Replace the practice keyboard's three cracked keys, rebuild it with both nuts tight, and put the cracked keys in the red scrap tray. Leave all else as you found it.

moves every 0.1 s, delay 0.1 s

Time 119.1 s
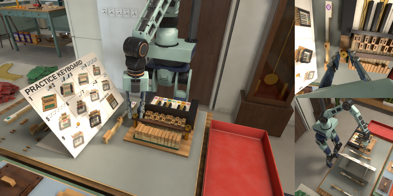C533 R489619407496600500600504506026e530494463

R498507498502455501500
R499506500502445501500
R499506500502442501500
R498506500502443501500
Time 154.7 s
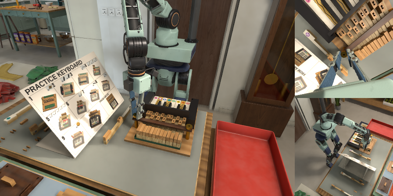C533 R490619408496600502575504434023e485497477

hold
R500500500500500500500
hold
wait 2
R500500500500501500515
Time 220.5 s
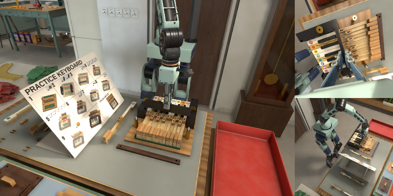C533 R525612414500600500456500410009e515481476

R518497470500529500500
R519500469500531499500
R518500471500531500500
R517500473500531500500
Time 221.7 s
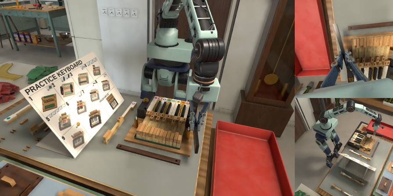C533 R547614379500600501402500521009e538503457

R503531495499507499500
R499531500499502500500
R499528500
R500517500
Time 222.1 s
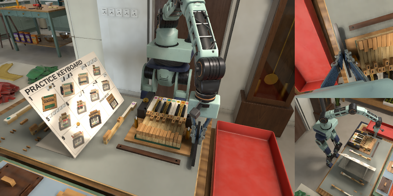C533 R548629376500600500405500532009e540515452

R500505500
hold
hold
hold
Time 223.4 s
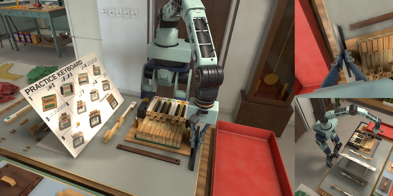C533 R548632376500600500405500532009e541516451

hold
hold
R500500500500500500519
hold
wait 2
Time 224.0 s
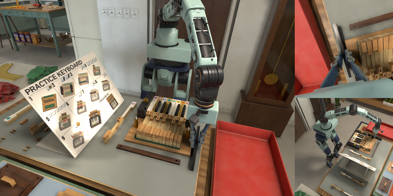C533 R548632377500600500405500532021e541516451

hold
hold
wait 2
R499488500
R499476500
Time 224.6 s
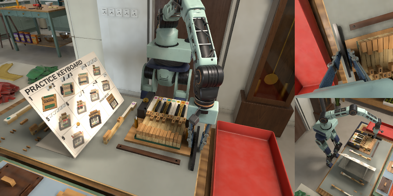C533 R548630376500600500405500532028e540515452

R500470500
R500469502500500500504
R500468511
R499468523
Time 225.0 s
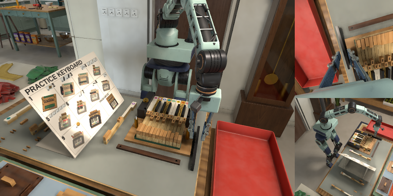C533 R548616378500600499405500532032e540505456

R498477537501500500497
R498490546
R498498551
R498500551
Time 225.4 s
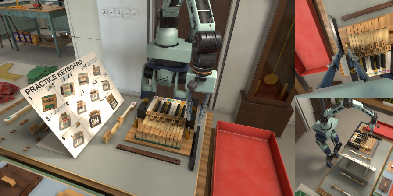C533 R547610397500600499405500532029e539488467

R497500550
R497500550
R498500551
R498500551
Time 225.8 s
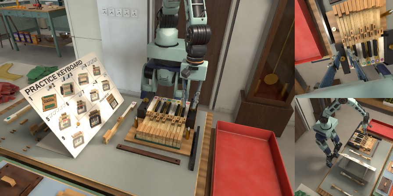C533 R546610416500600499405500532029e539479476

R498505549
R498512545
R498521531
R499525516
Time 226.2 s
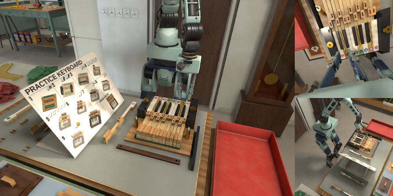C533 R545615438500600499405500532029e538472485

R500517505
R500506501
hold
hold
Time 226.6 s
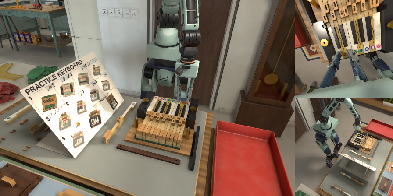C533 R545620439500600500405500532029e539474483

R500506499
R500512500
R499513500
R500509500
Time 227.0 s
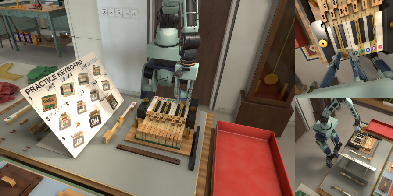C533 R545623439500600501405500532029e539476481

R500508500
R500507499
R500504499
R500502500
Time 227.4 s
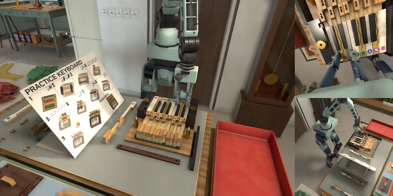C533 R545626439500600500405500532029e539478478

hold
R500500500500500500481
hold
hold
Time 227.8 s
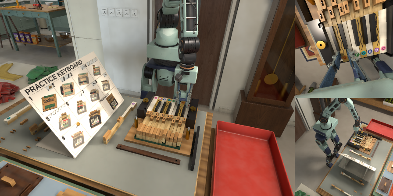C533 R545626439500600500405500532023e539478478

hold
hold
hold
hold
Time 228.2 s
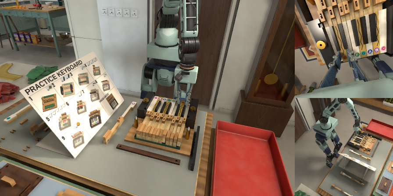C533 R545626439500600500405500532021e539478478

hold
R500491500
R500482500
R500478500
R500478500
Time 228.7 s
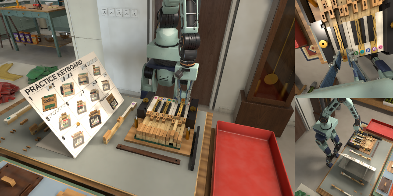C533 R545620439500600500405500532021e539474482

R504474497
R510471492
R522478481
R533489471
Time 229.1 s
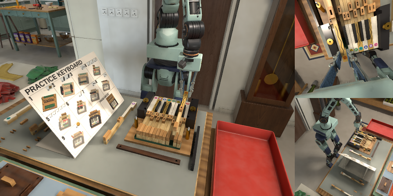C533 R550609435500600500405500532021e540471488

R539497466
R541500465
R540500465
R539500466498501499500
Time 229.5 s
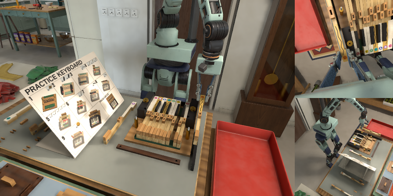C533 R567609419499600501405499532021e549478479

R539500466
R540500466
R539500466
R539500466499501500500
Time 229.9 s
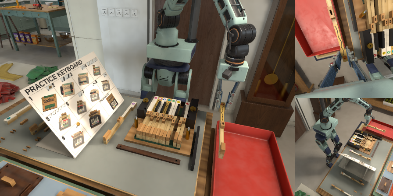C533 R582609406500600501406500533021e555486473

R539500465
R539501465
R539505466499500499500
R536510468
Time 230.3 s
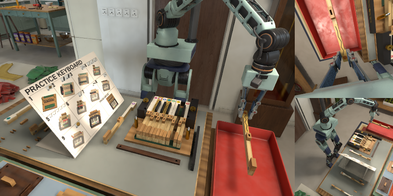C533 R601609390499600502406499534021e567507462

R524519478
R511524489
R503516496
R501505499
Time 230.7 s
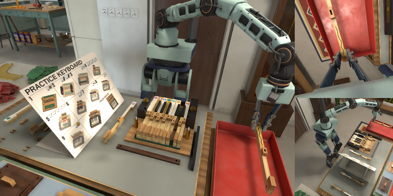C533 R608617384500600501406499534021e571520458

hold
hold
R500508499
R500517499
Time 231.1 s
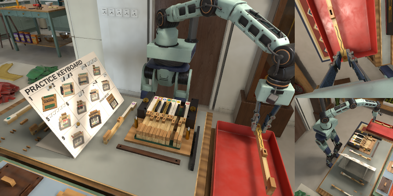C533 R608619384500600500406500534021e571522458

R499524499499501500500
R500526500
R500525501
R500520500
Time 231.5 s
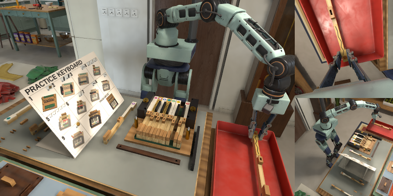C533 R608628384500600500406500534021e571526457

R500511499
hold
hold
hold
hold
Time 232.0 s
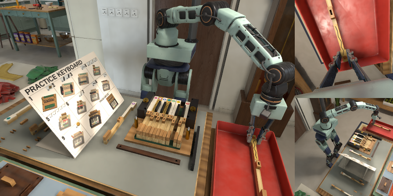C533 R608633384500600500406500534021e572529456

R500500500
R500502500
R500504500
R500505500
R500504500
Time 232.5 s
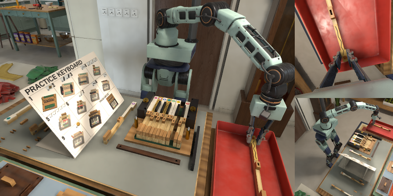C533 R608634384500600500406500534021e572530456

R500504500
R500504500
R500500500
hold
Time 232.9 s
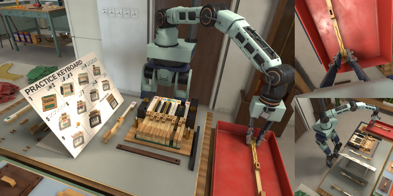C533 R608635384500600500406500534021e572531456

hold
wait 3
R500500500500500500515
R500500499500500500510
hold
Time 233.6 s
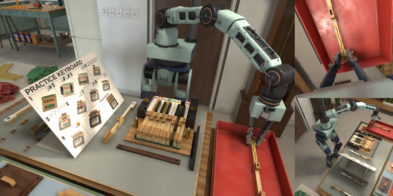C533 R608635384500600500406500534022e572531456

R500500500
hold
hold
R500488500
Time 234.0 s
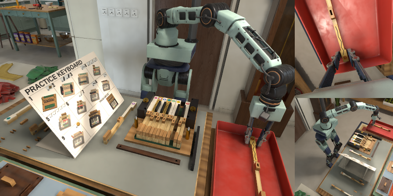C533 R608635384500600500406500534031e572531456

R500475500
R500467500
R498467502500500500503
R491464507500499501503
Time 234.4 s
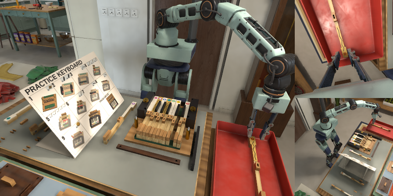C533 R608624384500600499406501534031e571525457

R482462514500499501496
R471471522
R463485528501500500500
R459495531
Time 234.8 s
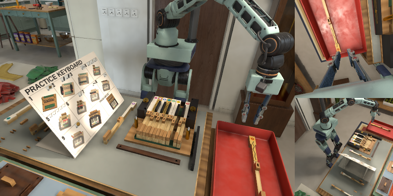C533 R598611391500600499406500534029e566506463

R458498532
R457500533
R457500533
R458500533501499501500
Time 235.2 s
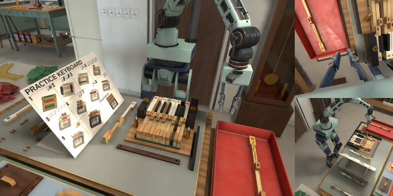C533 R580610405501600499406501534029e556489471

R458500532
R457500532
R457500532
R457500532
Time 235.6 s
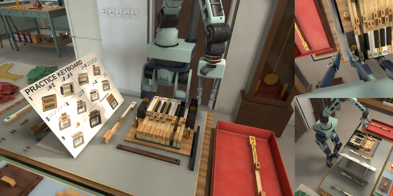C533 R559610421500600499406501533029e545476480

R458500532
R457500532
R457501532501499501500
R458505531
